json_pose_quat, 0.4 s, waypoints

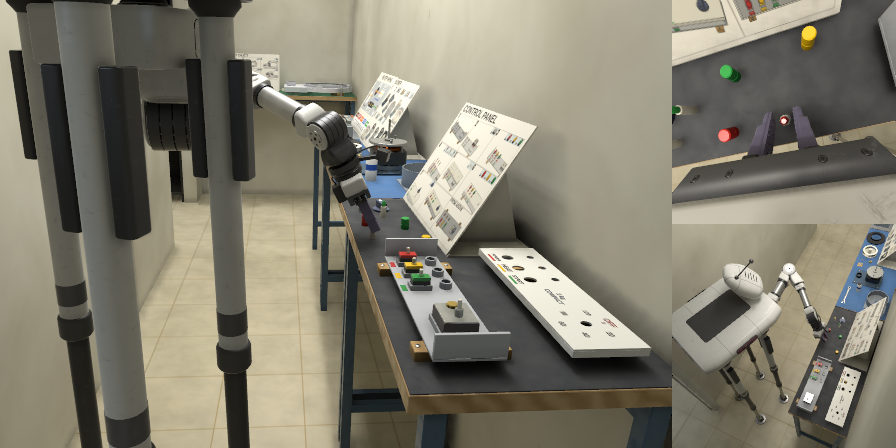R 490 -309 34, 15 -44 -89, -94 -33 0, 26. Base. Camera -611 -528 405, 91 25 -32, 27 -96 3
{"arm": {"position": [0.490, -0.309, 0.034], "rotation": [0.138, 0.791, -0.563, 0.195], "gripper": 0.026}, "base": [0.000, 0.000, 0.000]}

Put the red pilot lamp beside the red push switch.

{"arm": {"position": [0.490, -0.309, 0.028], "rotation": [0.139, 0.790, -0.564, 0.196]}}
